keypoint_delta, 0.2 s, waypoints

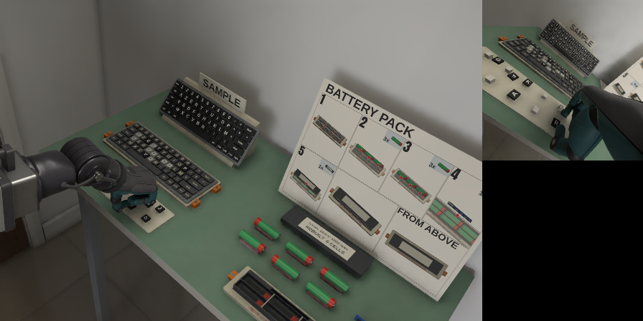R -138 800 709, -1 100 0, 70 1 72, 4, tips 18 31 104, 18 64 105, 7 36 86, -9 31 78, -18 32 70. Base. Camera 811, 8 67 74, 99 -12 0

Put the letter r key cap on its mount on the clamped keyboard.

R498510501502500504496500498t500500500i500500500m500500499r500500500l501500500 B500500500
